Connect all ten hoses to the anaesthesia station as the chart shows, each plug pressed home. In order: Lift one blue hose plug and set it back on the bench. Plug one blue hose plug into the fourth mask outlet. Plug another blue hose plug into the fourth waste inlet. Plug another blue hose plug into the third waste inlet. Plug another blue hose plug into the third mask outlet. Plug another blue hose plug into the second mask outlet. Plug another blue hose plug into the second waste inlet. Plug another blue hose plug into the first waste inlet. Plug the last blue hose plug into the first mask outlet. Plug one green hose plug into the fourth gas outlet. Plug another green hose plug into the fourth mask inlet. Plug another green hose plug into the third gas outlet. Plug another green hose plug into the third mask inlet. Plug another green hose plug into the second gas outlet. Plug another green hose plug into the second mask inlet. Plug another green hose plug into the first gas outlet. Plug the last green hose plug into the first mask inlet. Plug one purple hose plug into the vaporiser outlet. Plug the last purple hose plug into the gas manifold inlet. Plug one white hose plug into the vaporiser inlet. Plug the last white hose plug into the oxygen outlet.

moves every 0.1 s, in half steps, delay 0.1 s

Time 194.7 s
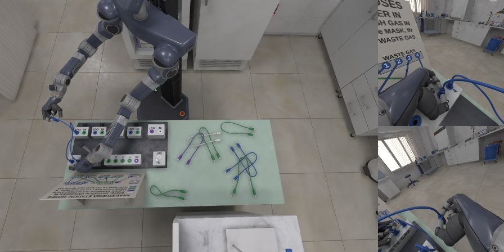C569 R316770355530554422407500464003t517533607i518557608m507545563r490543555l478542551e343761480 L350789302440573532548501588009t520471608i519439608m506455563r490457556l478458551e423755380

Lm500502508r501504505l501503505
Lm500500506r500502505l501502504
Lr500500502l500500502
L506494499m500499502r500499503l500500502
L521478495r500500502l500500502
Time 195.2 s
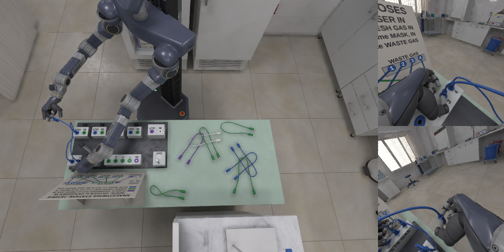C569 R317770355530554422407500464003t517533607i518557608m507545563r490543555l478542551e343761480 L351787301440573532548501588013t518473607i518433608m506456573r490459563l479461557e423754380

L539460492m500500501e495494497
L558448507502500501500r500501501
R509498501 L568440524502500504500
R531498497 L574442538504500505500r500500501
R558498489 L575446543504500505500
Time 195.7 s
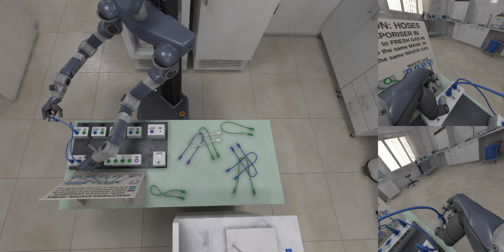C569 R317770355530555422407500464003t517533607i518557608m507545563r490543555l478542551e344761480 L363776302439572532547501588014t518473607i518433608m506456574r490460565l478461559e423756383

R582498483 L574448545504502505500
R598498479502500501500e530524474 L572446546504502505500
R604498478 L574446545
R601500479 L574446545505502503500e499498502
R601502479 L572446546504502505500e496494495
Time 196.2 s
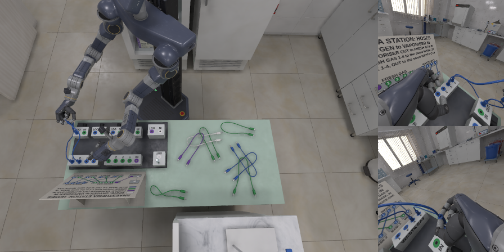C569 R339770350530555422407499464003t517533607i518557608m507545563r490543555l478542551e352768474 L383761314435569533547501589014t518473607i518433608m506456574r490460566l478461559e425761388

R600510481503500499500 L572446546504502505500e499494490
R586532483 L574448545505502503500e500492483
R567548487 L570448542504500505500e504492476
R538552494t501506497i502490494 L555458532e530514470
R513542499 L536470522e570544465
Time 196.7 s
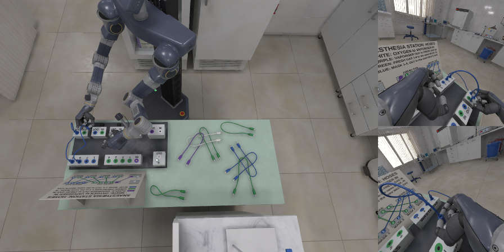C569 R363776345530556423407500464003t517533607i518557608m507545563r490543555l478542551e361774467 L403746326432565534546501589014t518473607i518433608m506456574r490460566l478461559e425760386

R501524503 L517488514e559538477
Le522514493
R499498502 L501498503502502501500
hold
hold
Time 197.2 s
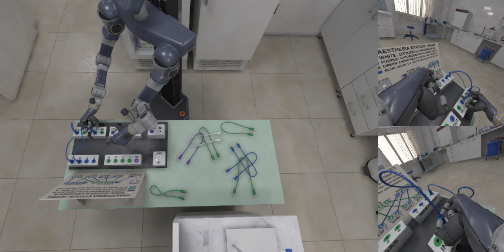C569 R365782345530556423407500464003t518533607i518557608m507545563r490543555l478542551e364776469 L408742329432565536547500588014t518473607i518433608m506456574r490460566l478461559e434766381

hold
hold
R499498502
R498498503
hold
hold
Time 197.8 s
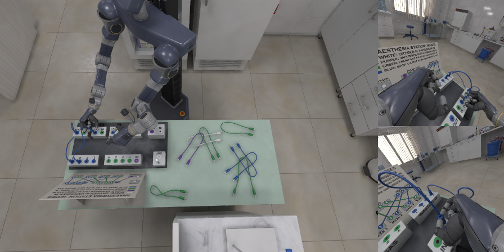C569 R364782345530556423407500464003t518533607i518557608m507545563r490543555l478542551e364776469 L408742328432564536547500588014t518473607i518433608m506456574r490460566l478461559e434766381

R502500501
R502508501496498499500
R504516501493498500500
R503516502494500501500
R502510501
R499508502498500499500
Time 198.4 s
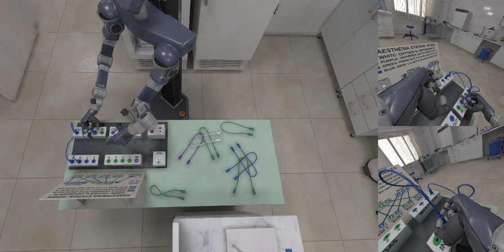C569 R365785344530554421407499463003t518533607i518557608m507545563r490543555l478542551e366778471 L408742328432564536547500588014t518473607i518433608m506456574r490460566l478461559e434766381

R501508503
R501506503
hold
hold
R502502501514500505500t500508496i503489493
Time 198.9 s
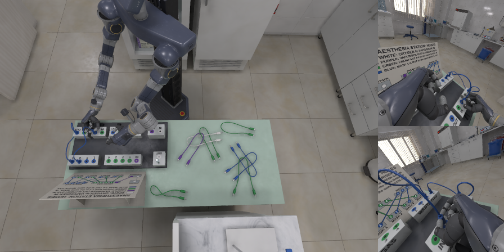C569 R365787344531553421407499463003t518533607i518557608m507545563r490543555l478542551e367778471 L408742328432564536547500588014t518473607i518433608m506456574r490460566l478461559e434766381

R502502501527500511500
R501504503532500514500t499506497i500491495e460468459
R498504503530502513500i495493496
R498504503519502508500t499507497 L499500502
Ri501490495
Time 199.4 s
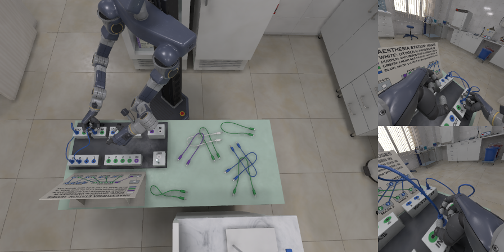C569 R365788345525571434407499463003t518533607i520557608m507545563r490543555l478542551e360772463 L408742328432564536547500588014t518473607i518433608m506456574r490460566l478461559e434766381

Rt500508496
Ri502490494
Rt499507496
hold
Rt500510495i500488493r500499501l500500501
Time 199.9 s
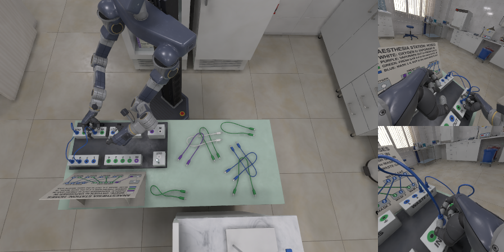C569 R365788345524573436407499464003t518533607i521557608m507545563r490543555l478542551e360772462 L408743328432564536547500588014t518473607i518433608m506456574r490460566l478461559e434766381

R501500503t501516492i502483489m500500501
Rt502517490i503482487r500500501
R502510504m499500500
R502518504m500500499
R502524504t501518490i504482488r500500499
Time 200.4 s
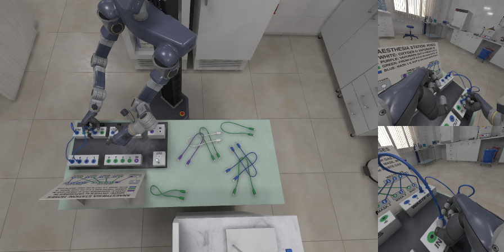C569 R364788345524573436407499464003t518533607i518557608m506545564r490543556l478542551e360772463 L408743328432564536547500588014t518473607i518433608m506456574r490460566l478461559e434766381

R505526503
R505526503
hold
R505510503
R505504503
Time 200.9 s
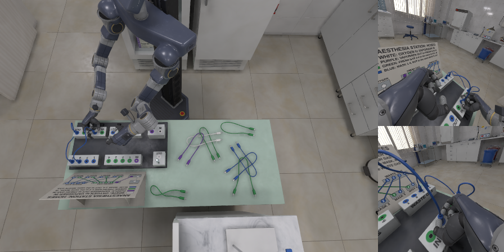C569 R364790345524572435407498463003t521533607i519557607m507545563r490543556l478542551e361773463 L408742329432564536547500588014t518473607i518433608m506456574r490460566l478461559e434766381

hold
R505504503
hold
hold
R505502503t498512493i502488493
R505498503t500503499i501497499
